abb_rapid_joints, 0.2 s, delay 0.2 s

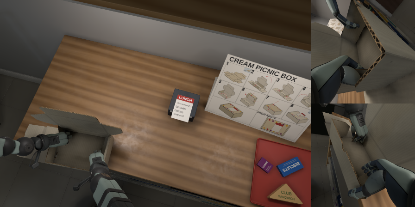R joints 123 19 39 112 20 3 -32, 463 -44 913, -19 6 -98, 83 55 -13, 64, tips 13 1 105, 18 79 106, 4 75 105, -10 74 101. L joints 124 12 7 108 -17 14 -76, 531 139 876, 29 15 -95, -50 87 -1, 0, tips 11 -30 105, 18 -40 105, 4 -43 103, -10 -43 101. Torso joints 735. Base. Camera 406 -318 1952, 35 11 -93, 30 -95 0
T_ROB_R: MoveAbsJ [123.3,19.4,39.2,112.4,20.2,3.4,-32.1], vmax, fine, tool0;
T_ROB_R: g_MoveTo 63.5;
T_ROB_R: Set_thumb [13.2,0.9,105.0];
T_ROB_R: Set_index [17.7,78.8,105.7];
T_ROB_R: Set_middle [3.8,75.3,105.0];
T_ROB_R: Set_ring [-10.4,74.3,101.5];
T_ROB_L: MoveAbsJ [123.9,11.9,7.0,107.8,-17.1,13.5,-75.5], vmax, fine, tool0;
T_ROB_L: g_MoveTo 0.0;
T_ROB_L: Set_thumb [10.9,-29.6,105.2];
T_ROB_L: Set_index [17.5,-39.6,104.5];
T_ROB_L: Set_middle [3.6,-43.4,103.5];
T_ROB_L: Set_ring [-10.1,-42.5,101.2];
Set_torso [734.6];
Set_base [0.0,0.0,0.0];

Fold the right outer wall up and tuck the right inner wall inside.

T_ROB_R: MoveAbsJ [123.5,14.9,39.5,109.7,25.2,0.1,-26.9], vmax, fine, tool0;
T_ROB_R: g_MoveTo 62.7;
T_ROB_R: Set_thumb [12.5,1.6,105.1];
T_ROB_R: Set_index [17.7,78.5,105.7];
T_ROB_R: Set_middle [3.3,76.0,105.0];
T_ROB_R: Set_ring [-10.7,73.6,101.7];
T_ROB_L: MoveAbsJ [121.6,12.0,6.7,106.2,-17.3,12.8,-76.1], vmax, fine, tool0;
T_ROB_L: Set_thumb [13.6,-46.2,99.2];
T_ROB_L: Set_index [16.7,-32.9,101.8];
T_ROB_L: Set_middle [3.6,-43.5,103.5];
T_ROB_L: Set_ring [-10.1,-42.6,101.2];
Set_torso [733.5];
Set_base [0.1,-0.1,0.0];
